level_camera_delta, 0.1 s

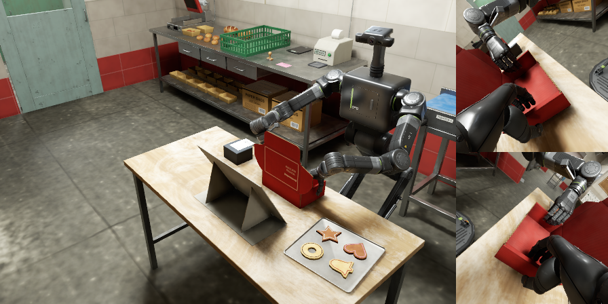R 197 994 1547, 0 100 0, 61 0 -79, 40, tips 15 19 125, 22 74 126, 4 74 125, -13 75 121, -27 77 110. L 340 994 1356, 0 100 0, 61 0 -80, 41, tips 16 -19 124, 21 -75 125, 4 -75 125, -12 -75 122, -27 -77 109. Base. Camera 1879, -2 50 86, 100 4 0

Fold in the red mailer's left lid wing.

R505461499500506500501t500500500i500500500m500500500r500500500l500500500 L511459492500500500499t500499500i500500500m500500500r500500500l500500500 B500500500
